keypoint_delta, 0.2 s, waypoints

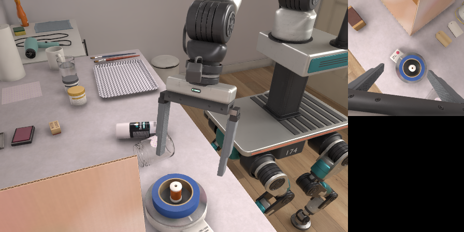R 31 398 424, -12 96 -26, -90 0 44, 128. Camera 1326, 0 56 83, 100 1 0

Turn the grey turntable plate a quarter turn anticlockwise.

R503492497496502502502499512
